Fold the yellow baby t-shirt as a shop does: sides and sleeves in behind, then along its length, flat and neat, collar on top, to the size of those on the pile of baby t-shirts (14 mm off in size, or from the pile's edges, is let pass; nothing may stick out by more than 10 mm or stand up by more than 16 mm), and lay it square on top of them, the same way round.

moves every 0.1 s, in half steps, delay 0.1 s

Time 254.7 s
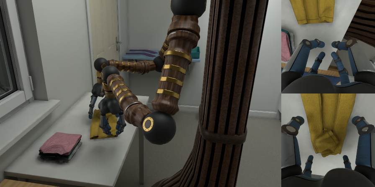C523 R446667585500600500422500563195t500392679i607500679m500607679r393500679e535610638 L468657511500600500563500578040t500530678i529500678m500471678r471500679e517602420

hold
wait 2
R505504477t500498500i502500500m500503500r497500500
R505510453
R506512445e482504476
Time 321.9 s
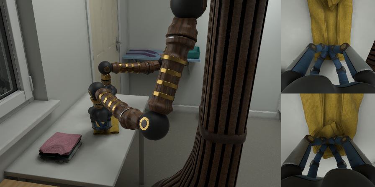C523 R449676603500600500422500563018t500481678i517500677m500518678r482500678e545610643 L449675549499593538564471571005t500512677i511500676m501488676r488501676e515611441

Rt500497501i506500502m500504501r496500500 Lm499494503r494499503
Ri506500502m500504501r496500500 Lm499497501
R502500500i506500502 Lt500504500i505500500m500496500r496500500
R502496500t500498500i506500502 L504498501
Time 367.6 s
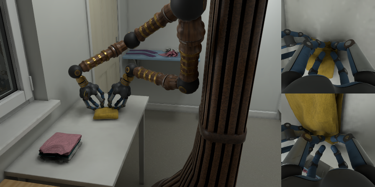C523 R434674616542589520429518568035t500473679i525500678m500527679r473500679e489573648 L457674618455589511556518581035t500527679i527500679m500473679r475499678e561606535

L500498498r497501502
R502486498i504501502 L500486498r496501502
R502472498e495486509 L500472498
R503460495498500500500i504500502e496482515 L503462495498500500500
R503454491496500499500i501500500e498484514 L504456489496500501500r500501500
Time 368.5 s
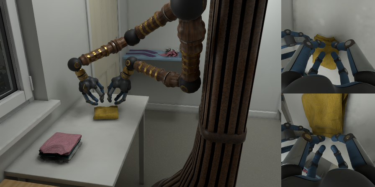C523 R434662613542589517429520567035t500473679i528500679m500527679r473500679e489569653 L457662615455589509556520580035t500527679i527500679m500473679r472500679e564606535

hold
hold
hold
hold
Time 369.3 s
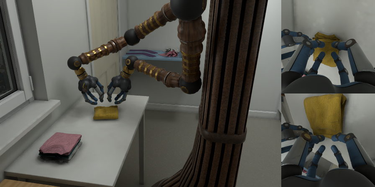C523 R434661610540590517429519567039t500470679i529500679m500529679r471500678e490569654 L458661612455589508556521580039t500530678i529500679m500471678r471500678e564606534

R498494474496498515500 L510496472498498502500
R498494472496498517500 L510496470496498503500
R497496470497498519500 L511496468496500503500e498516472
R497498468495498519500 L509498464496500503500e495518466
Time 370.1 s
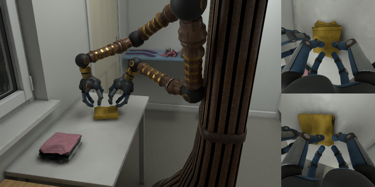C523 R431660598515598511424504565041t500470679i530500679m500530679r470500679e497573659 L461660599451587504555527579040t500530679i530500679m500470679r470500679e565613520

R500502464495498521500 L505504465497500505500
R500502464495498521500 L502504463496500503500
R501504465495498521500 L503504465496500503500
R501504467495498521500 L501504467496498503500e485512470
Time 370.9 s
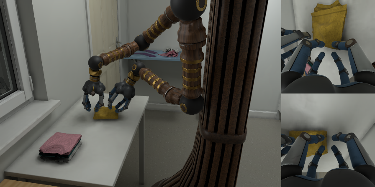C523 R430662584485599505424485563041t500470679i530500679m500530679r470500679e506580660 L462662586446584500552533578040t500530679i530500679m500470679r470500679e560619502

R503504479498500512500e508506501 L499504480498498500500
R504504483497500509500 L500504484498498502500
L500502490
R501498496500500502500
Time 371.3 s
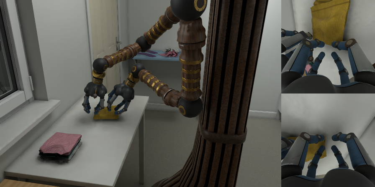C523 R430663579476597502425480563041t500470679i530500679m500530679r470500679e508582660 L461663582446584499551535578040t500530679i530500679m500470679r470500679e558620498

R502498498
hold
hold
hold
R502506498504500501500 L505506495504500499500
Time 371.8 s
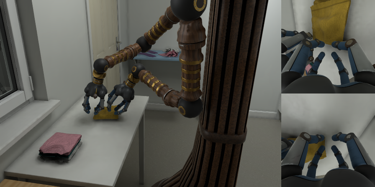C523 R430664579475597502425480563041t500470679i530500679m500530679r470500679e508582660 L461663581445584498551535578040t500530679i530500679m500470679r470500679e558620498

R500514498506500501500 L505512493506500501500e495504479
R499516496506500501500 L503514495e495504483
R502516498 L503516495502500500500e497502494
R502518500 L501518496
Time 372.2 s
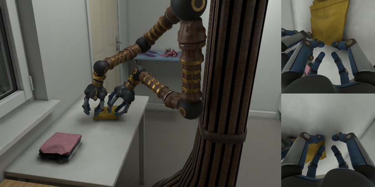C523 R430666579475597505425477562041t500470679i530500679m500530679r470500679e507583659 L461666581445584501551533579040t500530679i530500679m500470679r470500679e558620495

R502518500 L502516498
R502518498 L502516498
R502516498 L502516498
R501516496 L502514498
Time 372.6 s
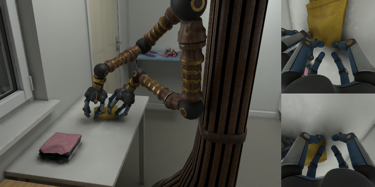C523 R430670579475597506425477562041t500470679i530500679m500530679r470500679e508584658 L461670581445584501551533579040t500530679i530500679m500470679r470500679e559621495

R501514496 L502512498
R502514498 L502512498
R502512500 L502510498
R502510500r499499501e496498501 L504508497
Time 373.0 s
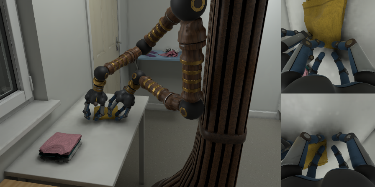C523 R430674579475597506425477562041t500470679i530500679m500530679r471500678e509586656 L461673581445584501551533579040t500530679i530500679m500470679r470500679e559620495

R502506498e496496501 L504506497
R500504498r497499502 L501504496t500502501
Rr496498502
Rr495498503
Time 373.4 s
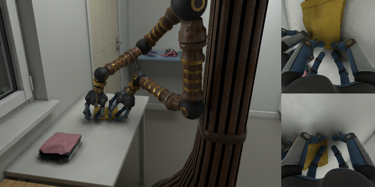C523 R430675579475597506425477562041t500470679i530500679m500530679r473501677e508585656 L461674581445584501551532580039t500528678i530500679m500470679r470500679e560620495

Lt500504502
Rr494498503
Rr494497503 Lt500505502
Rr493497503
Lt500505502
Rr493497504
R502504498r492497504 Lt500505502
hold
Lt500506502
Rr491497504 L502504498
Lt500506503
Rr491496504
Rr490496504
hold
Lt500507503
Rr490496504
R502504498498500500500r489496504
hold
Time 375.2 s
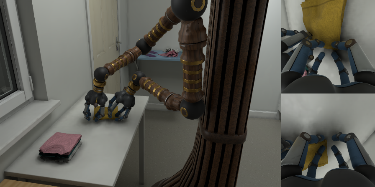C523 R430675579475597506425477562041t500470679i530500679m500530679r471501679e508585656 L461674581445584501551532580040t500529679i530500679m500470679r470500679e560620495

Lt500508503
hold
L502502498
Rr489495504 L502496498
L501488496t500510503i502500500m500498500r498500500
L499480496t500509502
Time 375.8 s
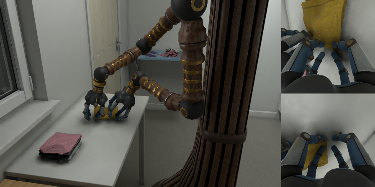C523 R430675579475597506425477562041t500470679i530500679m500530679r470500679e508585656 L461673581445584501551532580043t500533680i530500679m500470679r470500679e559620495

L500476498t500506500i503500500m500497500r497500500
L498478502
L499484506t500496498
L497496507t500494498
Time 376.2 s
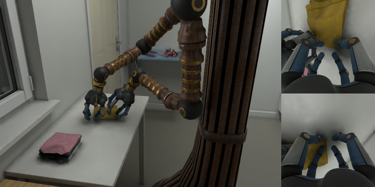C523 R430675579475597506425477562041t500470679i530500679m500530679r470500679e508585656 L461669582445584501551533579053t500540681i533500679m500467679r467500679e558621495

L499508506t500494499
L503514504
Rr488496504 L502516500
L502518500
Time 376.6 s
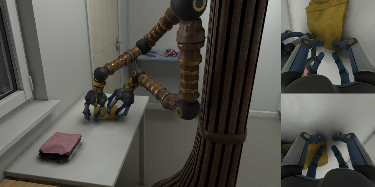C523 R430675579475597506425477562041t500470679i530500679m500530679r470500679e508585656 L460671583445584501551533579047t500533679i533500679m500467679r467500679e555621495

L502516498
L502510498
L502508498
hold
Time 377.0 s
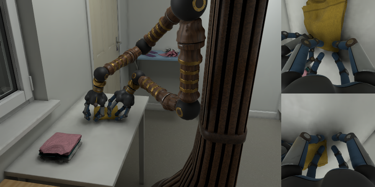C523 R430675579475597506425477562041t500470679i530500679m500530679r470500679e508585656 L460673583445584501551533579045t500532678i533500679m500467679r467500679e555621495

Lt500503501
hold
Lt500504501
hold
Lt500504501
Lt500505502
R504506497502500502500
R504506497506500501500 Lt500501502i497500500m500502500r503500500
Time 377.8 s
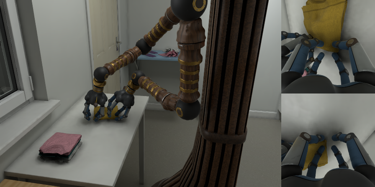C523 R430675579475597506425477562041t500470679i530500679m500530679r470500679e508585656 L460674583445584501551532580045t500532678i533500679m500467679r467500679e555621495

L504502497t500499500i496500499m500504499r505500498
Rt500503500i497500500m500498500r498498503 L504504499t500496498i491500496m500509496r510500496
R504504501t500503498i496500498m500496498r502499499 L504506501t500498500i497500500m500503500r503500500
R505504503t500507497i491500496m500490496r508500497 L504504501i497500499m500502499r502500499
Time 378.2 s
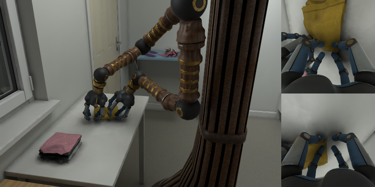C523 R430675579475596509425475561040t500470679i530500679m500530679r470500679e507585655 L461674584445584501551532580038t500529677i529500677m500471677r472500677e555621495

R504504501t500501500i499500500m500499500r500500501 L504502501t500496499i493500497m500506497r507500497
R504504501t500503500i496500499m500496499r504499499 L504502501t500492497i485500493m500515494r515500493e492502499
R504502501t500506497i491500496m500492496r509499496 L506504501m500512495e494500499
R505502503t500510495i485500493m500485493r513499494 L504504501t500495498m500508497
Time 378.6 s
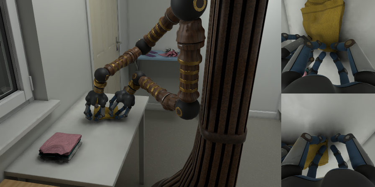C523 R431676580475596509425475561030t500474678i525500677m500525677r477501676e508585656 L461675585445584501551532580024t500523675i520500674m500479674r480499674e554621495

R505502503t500508496 L504502501t500497499i496500499m500504499r505501499
R505500503i494500497m500494497 L504502501t500497499
R505500503t500503499m500497499r504499498 L506502501i497500500m500503499r504502499
R504500501 L506502501t500497499m500503499r504502498
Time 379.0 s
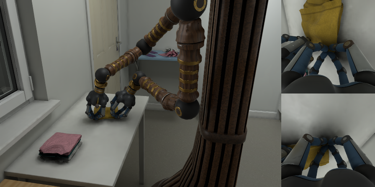C523 R431676581475596508425475561009t500483673i512500671m500512672r487501672e509585657 L462675586445584501551533579012t500518674i513500671m500486672r486498672e554621496

R504500499i498500500r504499499 Li497500499m500503499r505502498
Rt500503500m500497499 Lm500504499
Rt500503499i497500499r505499498 Lt500497500i497500499
Rt500504499i496501499m500496499 Li496499498
Rm500495498r506498497 Lt500497499i496499498m500504498r506502497
